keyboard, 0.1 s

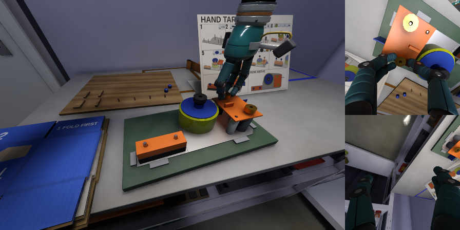R 331 -21 6, 26 94 22, -66 0 75, 126, tips 0 -75 146, 12 74 147, -12 74 147. L 147 155 283, 0 100 2, -76 1 -65, 23, tips 0 20 145, 12 -20 146, -12 -21 146. Base. Head 28 40. Camera 254, 0 64 77, 100 0 0

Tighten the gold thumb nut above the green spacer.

L> f1 s1 q13
